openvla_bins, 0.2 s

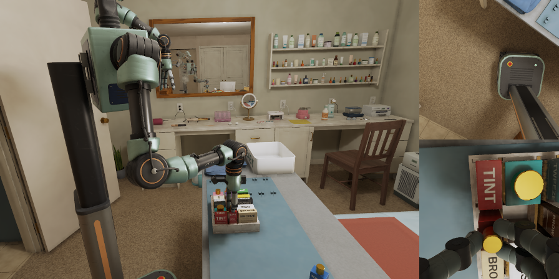R 90 260 872, 1 94 33, -4 -33 94, 8, tips 0 -13 145, 12 12 147, -12 13 146. L -234 -301 1275, 3 95 30, 53 24 -81, 126, tips 0 75 145, 12 -74 147, -12 -74 147. Base. Camera 633, -3 -95 -30

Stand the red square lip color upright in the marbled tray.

129 134 130 128 128 128 0 128 128 128 128 128 128 128 128 128 128 128 128 128 128 128 255 128 128 128 128 128 128 128 128 128 128 128 128
